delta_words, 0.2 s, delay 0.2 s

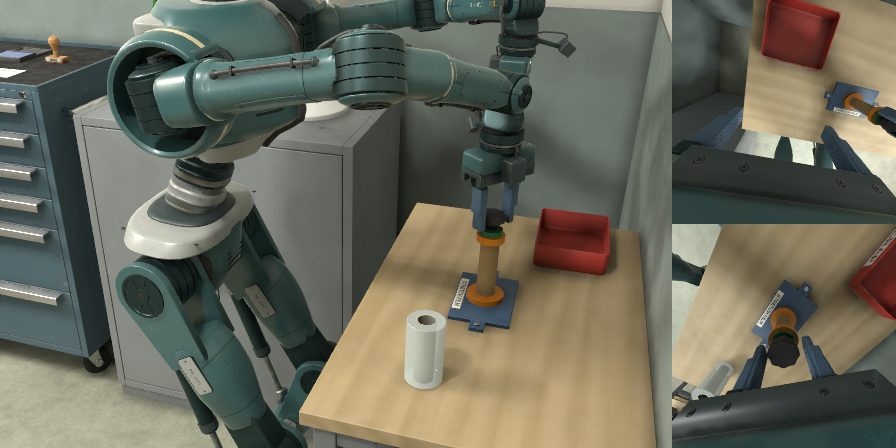R 251 512 1050, 1 100 0, 86 -1 51, 49. L 318 420 1278, 0 100 -1, -32 -1 -95, 110. Base. Camera 1469, 0 44 90, 100 0 0

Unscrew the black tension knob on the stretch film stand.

R right 0 cw 44 L right 0 B500500500
